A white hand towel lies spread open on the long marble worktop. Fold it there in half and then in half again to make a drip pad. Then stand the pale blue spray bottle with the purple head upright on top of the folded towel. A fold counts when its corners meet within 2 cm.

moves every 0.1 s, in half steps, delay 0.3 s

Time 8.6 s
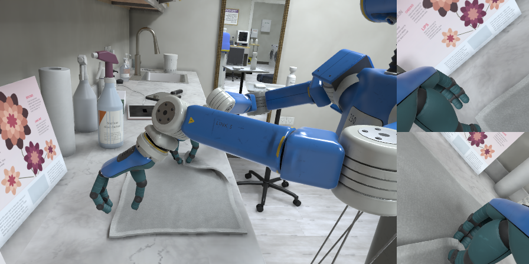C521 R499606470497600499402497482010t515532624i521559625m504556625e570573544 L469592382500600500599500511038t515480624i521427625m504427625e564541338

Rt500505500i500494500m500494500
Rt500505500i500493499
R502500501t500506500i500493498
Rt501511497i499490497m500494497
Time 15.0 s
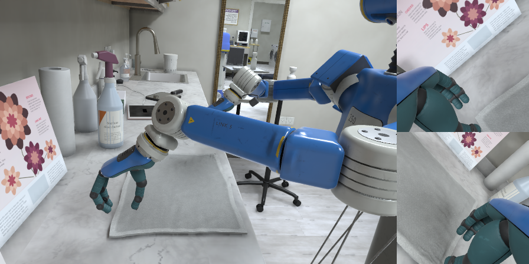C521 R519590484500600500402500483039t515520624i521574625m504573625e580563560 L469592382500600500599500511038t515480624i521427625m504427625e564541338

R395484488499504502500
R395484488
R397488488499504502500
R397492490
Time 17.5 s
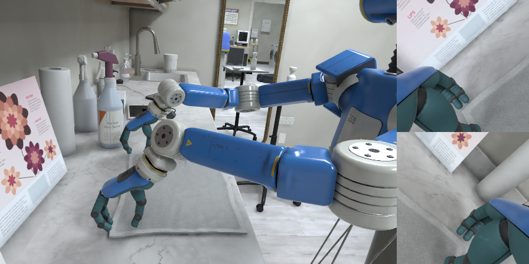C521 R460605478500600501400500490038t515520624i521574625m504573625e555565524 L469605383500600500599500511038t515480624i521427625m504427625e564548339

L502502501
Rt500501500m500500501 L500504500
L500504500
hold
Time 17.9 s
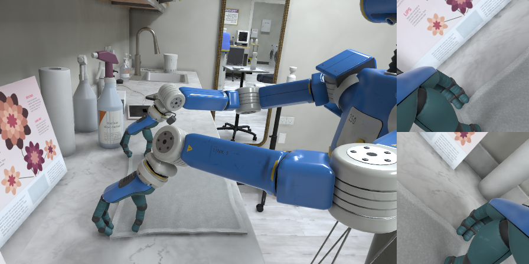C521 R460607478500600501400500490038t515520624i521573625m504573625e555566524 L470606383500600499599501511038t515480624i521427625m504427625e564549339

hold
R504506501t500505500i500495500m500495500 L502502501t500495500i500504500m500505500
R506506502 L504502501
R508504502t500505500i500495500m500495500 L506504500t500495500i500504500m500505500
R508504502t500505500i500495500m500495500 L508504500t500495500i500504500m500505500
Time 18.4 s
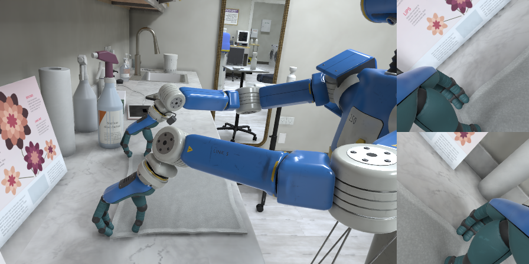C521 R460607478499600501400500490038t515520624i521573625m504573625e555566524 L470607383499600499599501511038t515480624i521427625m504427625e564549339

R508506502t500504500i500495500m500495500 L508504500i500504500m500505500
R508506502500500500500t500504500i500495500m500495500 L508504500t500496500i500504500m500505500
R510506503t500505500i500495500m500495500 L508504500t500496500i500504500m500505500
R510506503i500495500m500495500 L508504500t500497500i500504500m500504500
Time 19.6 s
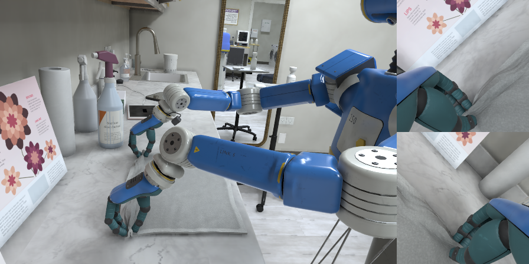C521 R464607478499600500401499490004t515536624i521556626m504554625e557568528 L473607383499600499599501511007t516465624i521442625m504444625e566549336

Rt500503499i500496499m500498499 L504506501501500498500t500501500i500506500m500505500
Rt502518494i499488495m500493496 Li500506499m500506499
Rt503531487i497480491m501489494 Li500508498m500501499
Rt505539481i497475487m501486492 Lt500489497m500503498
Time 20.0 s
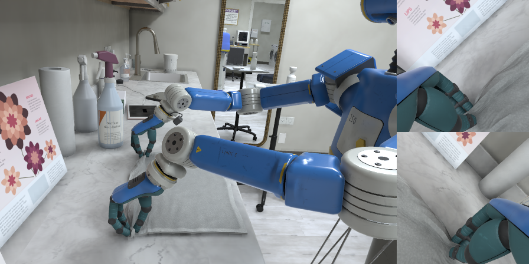C521 R464607478499600500401499490002t515535626i522552626m504551627e557568528 L474607383499600499599501511004t515465625i521445626m504447626e566549336

Lt502476492i499513494m500506496
Lt504465485i498520489m501511494
Lt504463483i497522488m501512494
hold
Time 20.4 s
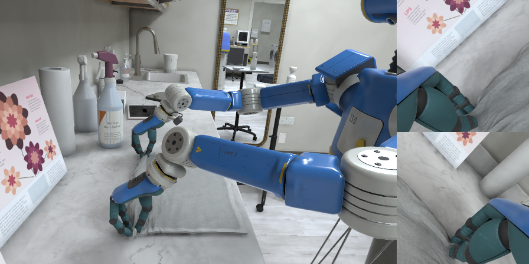C521 R465607478499600500401499490000t515536625i522551626m505551626e558568528 L474607383499600500599501511003t516467625i521449626m504449625e566549336

R501500502m502487493 L502500501
R505484504 L504484499
R512460503 L512460501
R527426506 L528426504
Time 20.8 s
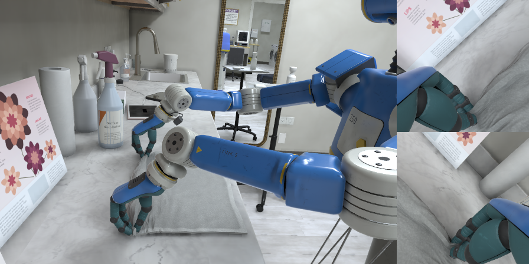C521 R465607478499600500401499490000t514537625i521551626m503550626e558568528 L474607383500600500599500511000t517464624i521448626m508449625e566549336

R548406506 L550404508i497524487
R572406509 L572404509
R589424510 L590424512e538456463
R603454512 L602454514e542462462
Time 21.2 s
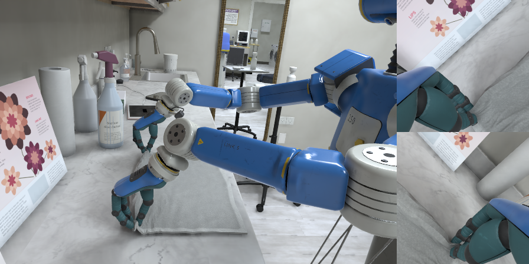C521 R466601478500600501400500490000t514537625i521551626m502549625e558566531 L476601383500600500599500511000t517464625i522448626m508449626e568546334

R609484511499500498500e543502561 L608482515
R611512512e549514558 L610512516
R607534513 L608534515
R601556511 L600556513
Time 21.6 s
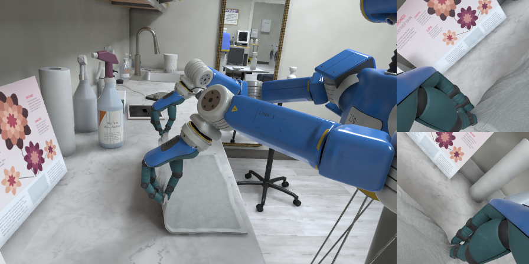C521 R485585480499600501401499490000t514537625i521551626m502549625e565563544 L495585386499600500599501511000t517464625i522448626m508449626e578536324

R587566509 L586564511
R569564506 L568564510
R549554504501498498500 L548554506501500498500
R530536503 L530536505
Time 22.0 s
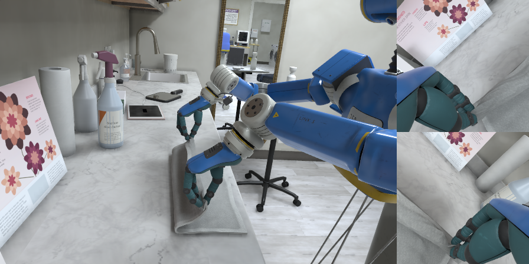C521 R505593482499600500400499490000t514537625i521551626m502549625e576568554 L515593388499600500599501511000t517464625i522448626m508449626e585538319

R518524501 L518522503
hold
L504502499
hold
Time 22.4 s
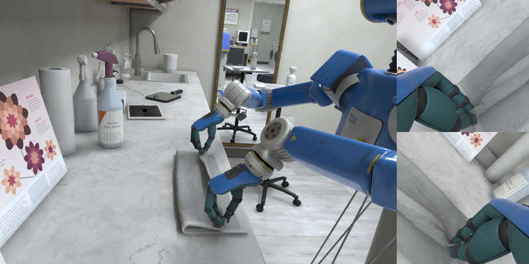C521 R514602483500600500401500489000t514537625i521551626m502549625e581572556 L524602389500600500599500511000t517464625i522448626m508449626e587541318

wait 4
L501498498
hold
hold
hold
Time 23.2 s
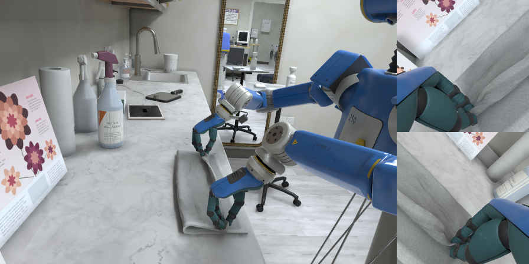C521 R515604483500600500401500489000t514537625i521551626m502549625e582572556 L525604389500600500599500511000t517464625i522448626m508449626e587541318

Rt505536482i498477488m503489493 L502498501t502466484i497523489m497511494
Rt503521491i499490495m502498497 Lt501480491i498510494m496502497
Rt501498498i500510500m501514500 Lt499503498i499491499m498488499
Rt500484500i500519501m500518500 Lt499516500i500481500m498478501
Rt501481500i500522499m501517499 Lt499519501i500480500m499480501
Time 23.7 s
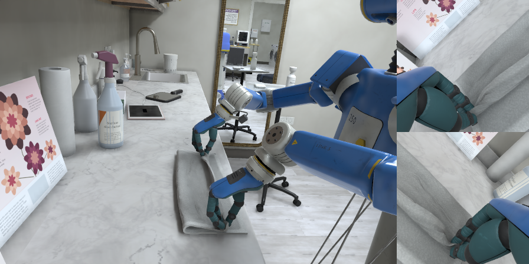C521 R515604483500600500401500489000t515537625i521551626m504550625e582572556 L524604389500600500599500511001t517464625i522448626m507449626e587541318

Ri500517499m500515500 Lt499516501i500484500m499487500
Rt500494500i500507499m500508500 Lt499506500i500494499m499496499
Ri500501500 Lt500501500i500499500m500499500
Lt500499500i500501500
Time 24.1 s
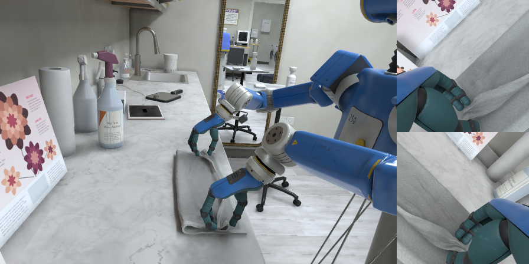C521 R515604483500600500401500489035t515521624i521572625m504570624e582572556 L524604389500600500599500511037t515479624i521427625m504427626e587542318

hold
R504498501 L504496501
R510496503 L508496500
R516496503 L516496501
R526494504 L526496504
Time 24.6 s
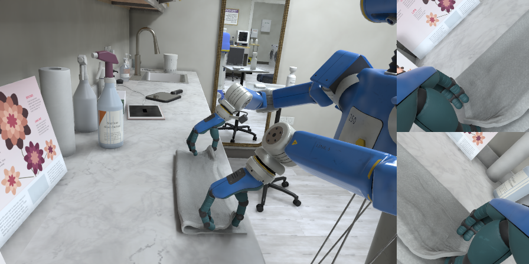C521 R515604483500600500401500489038t515520624i521573625m504574625e582573556 L524604389500600500599500511039t515480624i521426625m504426625e587542318

R534494504 L534494506
R540492506 L538490505501500496500
R541490504 L541488504500500492500
R541486504 L541486504501500490500
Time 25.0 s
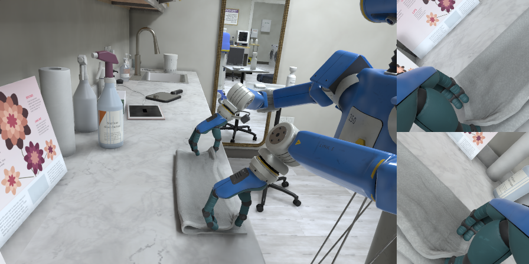C521 R518604484500600500401500489038t515520624i521573625m504574625e584572558 L528604390500600500599500511039t515480624i521426625m504426625e589541317

R541484504 L540482506501500488500
R540482506 L538478505501500488500
R536476504 L532472503501500488500
R526464504 L526462504501502490500
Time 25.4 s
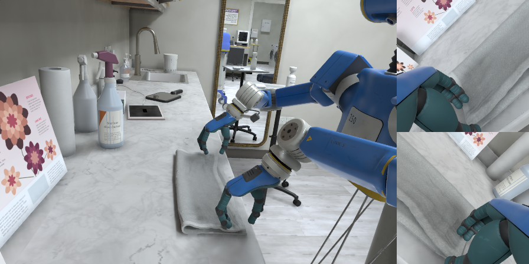C521 R525602484500600500401500489038t515520624i521573625m504574625e587572560 L535602390505600500599495511039t515480624i521426625m504426625e590539316

R514452502 L514450502
R498442499e479468500 L498442499
R484442497 L482442499
R470450497 L470450497
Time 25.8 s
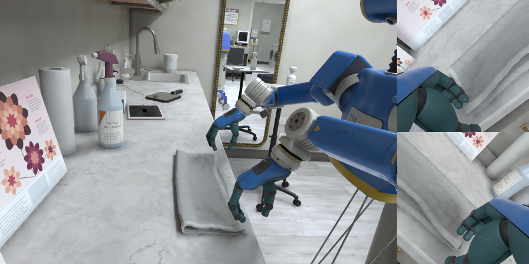C521 R532598485500600500401500489038t515520624i521573625m504574625e589569563 L541597391512599501599488510039t515480624i521426625m504426625e592536315

R464462496 L466460496
R468474495 L470474497
R480484496 L478484498
R492492500 L490492499500500500500
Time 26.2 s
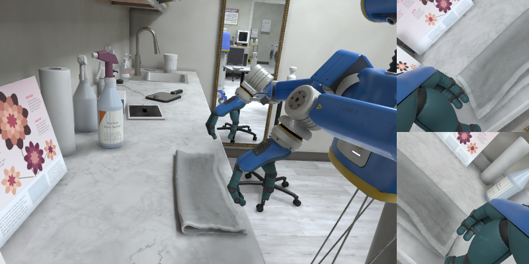C521 R528586485500600500401500489038t515520624i521573625m504574625e582563561 L537586391513599501599487510039t515480624i521426625m504426625e591530316

hold
hold
R498494508496504501500t500498500i500503500m500502500 L501498511500508500500
R489490517491508502500t500486500i500514500m500514500 L497498524502516501500e488498507
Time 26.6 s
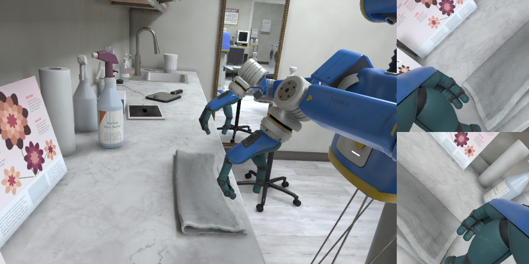C521 R524584484500600500401501489038t515520624i521573625m504574625e580563560 L533583390513599501599487510039t515480624i521426625m504426625e590530317

R474484532486512504500t500474500i500526500m500526500 L490496547501528502500
R462478545481516507500t500472499i500528499m500528500 L485494564501536502500
R454476551479518506500t500480498m500520500 L481496578503540503500
R452476550479518506500 L481498580503540503500
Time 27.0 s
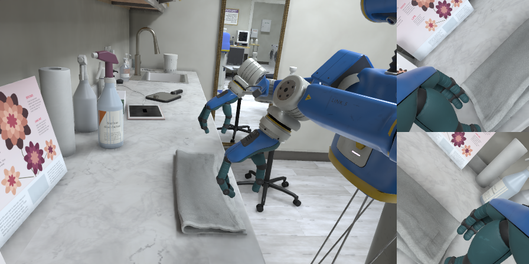C521 R522583486500600496400499493053t515513625i521582625m504581625e583563562 L533583393513599501599487503039t515480624i521426625m504426625e587530318

R448476547481518507500 L481498578503540505500
R449478545481518507500 L482496576503540505500
R447478545481518507500 L484496576503540503500
R448480543479518506500 L483498578503542503500
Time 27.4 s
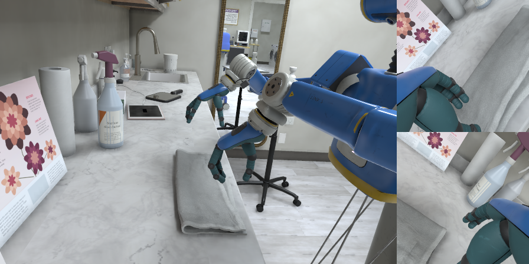C521 R514579494495599485400496503096t515489623i521605624m504606625e587563564 L529583406512599499597488479039t515480624i521426625m504426625e580533323

R446482540479518506500 L484500576503542503500
R444484540481518507500 L482500576503540503500e457514548
R443484537481518507500 L482498576503540503500e458510550
R442484535481518507500 L482498576503540503500e459508555
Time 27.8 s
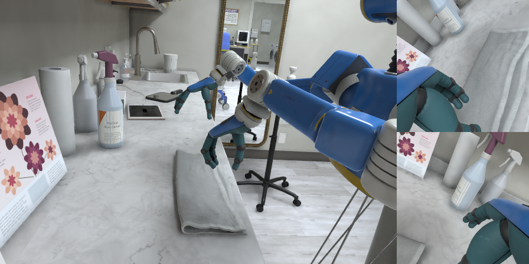C521 R503575502489595473402493516096t515488623i521606624m504606625e589564565 L525583421509600498588491453039t515480624i521426625m504426625e570537331

R442486533479518506500 L482500574505540506500
R440486532481518507500 L482500574505540506500
R439488530481518507500 L482502576503542503500
R438488527481518507500 L482504576503542503500
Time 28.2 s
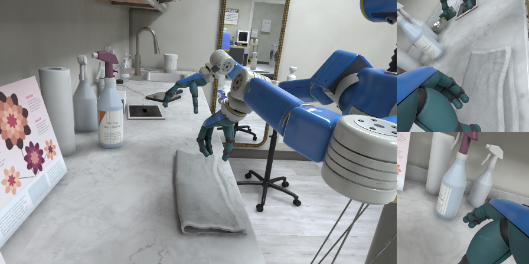C521 R489572511480590460405492531096t515488623i521606624m504606625e587566563 L521583439506600497569494428039t515480624i521426625m504426625e560540344

R438490526481518507500 L482504574503540503500
R436490525481518507500 L484506575503540503500
R437492523481518507500 L482506574503540503500
R436492521481520509500 L482510574505540506500
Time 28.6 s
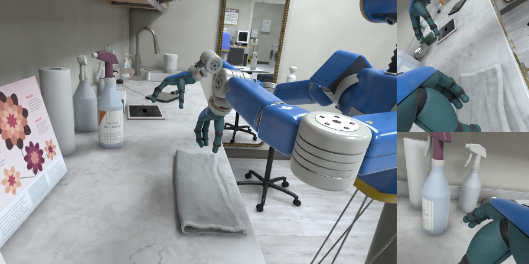C521 R478570516472584453409493542096t515488623i521606624m504606625e583568560 L517584452504600498549496413039t515480624i521426625m504426625e554543354

R437496517479520506500 L483514572503532505500
R437496515481518507500 L484518568503524503500
R446496513484514506500 L487520557502514501500
R457496510490512505500 L490522541
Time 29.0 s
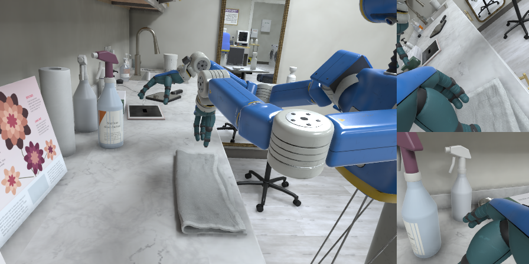C521 R462569521461574445416497555096t515488623i521606624m504606625e575569553 L512587470501600499520499402039t515480624i521426625m504426625e549547373

R472496504 L496518522e498500529
R484496499 L500512508e500502513
R494494498499500502500 L502504501
R501494498
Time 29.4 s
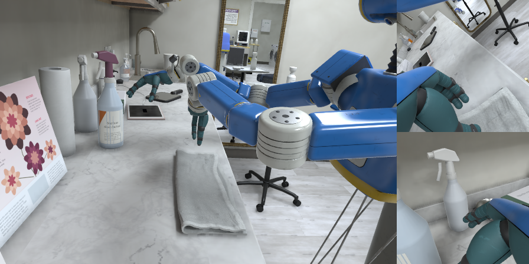C521 R451569524454567442422500562096t515488623i521606624m504606625e570569547 L509591481501600500511500401039t515480624i521426625m504426625e548549384

L503498497
hold
hold
hold
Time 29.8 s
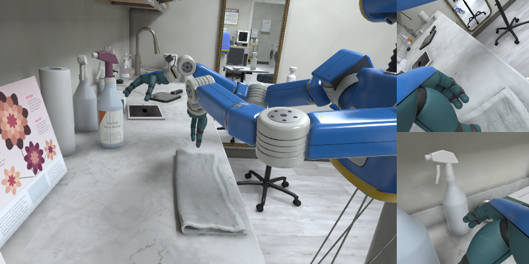C521 R449569524453566442422500562096t515488623i521606624m504606625e569568547 L509593481501600500512500401039t515480624i521426625m504426625e548550384

R503496497
R504496495 L503496497
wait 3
Rt500499500i500502500
Rt500493497i500508496m500505497
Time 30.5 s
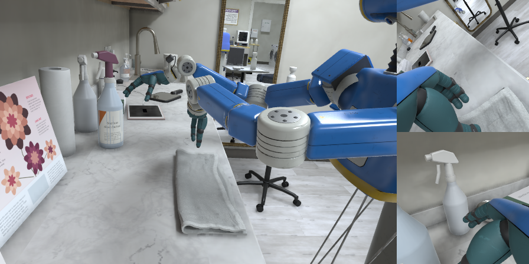C521 R450569524453566442422500563096t515488623i521606624m504606625e569568547 L509593481501600500512500401039t515480624i521426625m504426625e548550384

Rt500485492i500515492m500513492
Rt502480487i500520487m500516489
Rt501483487i500519485m500515488
Rt499489490i500512489m500512491
Rt498495495i500506493m500509493
Rt498498498
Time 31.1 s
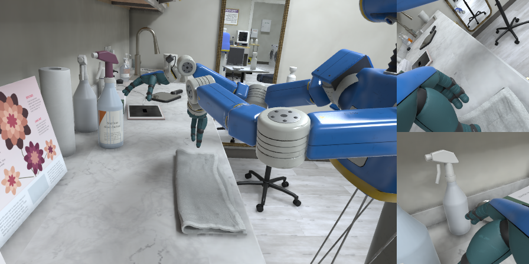C521 R450569524453566442422500563096t516471614i521621616m504620617e569568547 L509593481501600500512500401039t515480624i521426625m504426625e548550384

Rt500499499
L503506497
L502522499499500502500
L502538499
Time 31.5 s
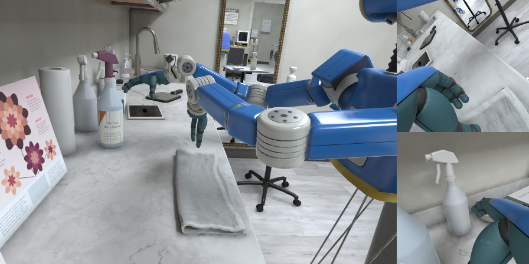C521 R450569524453566442422500563096t514464607i521629607m504630609e569568547 L509593481501600500512500401039t515480624i521426625m504426625e548550384

L502546501
L502546499
L502540499
L502528499
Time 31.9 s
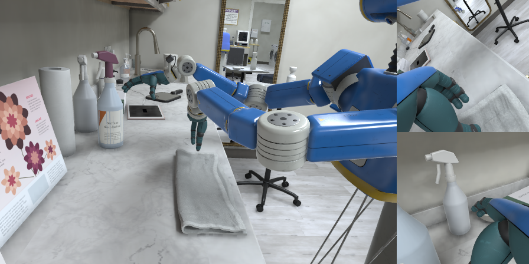C521 R450569524453566442422500563096t515464606i521629607m504631608e569568547 L509598481500600500511500401039t515480624i521426625m504426625e548553384

L504518499
L504510499
hold
R502496499 L502504499500500500500
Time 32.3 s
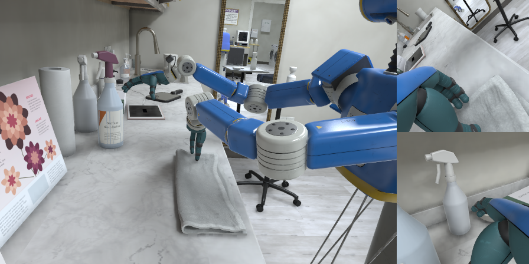C521 R449569524453566442422500563096t515464606i521629607m504631608e569568547 L509606481500600500512500401039t515480624i521426625m504426625e549557385

hold
hold
Lt501499500
Li501500501
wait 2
L503504497t501495500i500506500m500505500
L504502495t500495500
L502504492i500507499
